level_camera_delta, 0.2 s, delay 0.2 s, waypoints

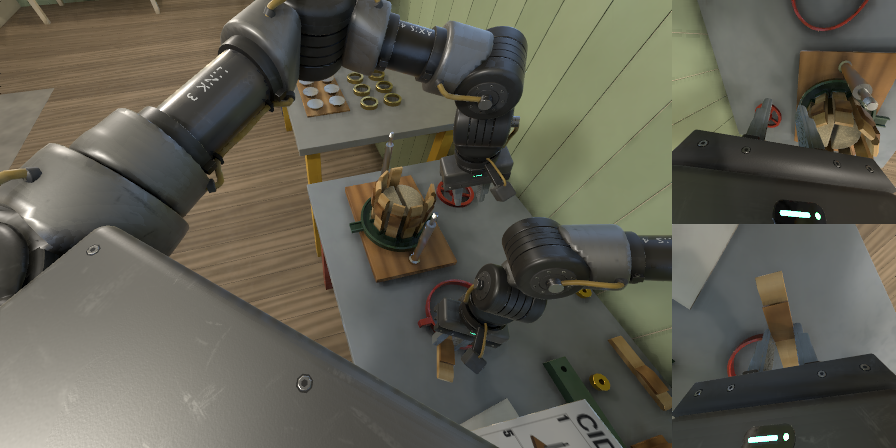R 222 604 132, -14 98 -11, -96 -11 25, 27. L 279 459 387, 30 95 9, -96 30 1, 34. Base. Camera 682, 0 82 57, 100 0 0

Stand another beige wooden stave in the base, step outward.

R620490520483553514473 L520500390505488458500 B500500500
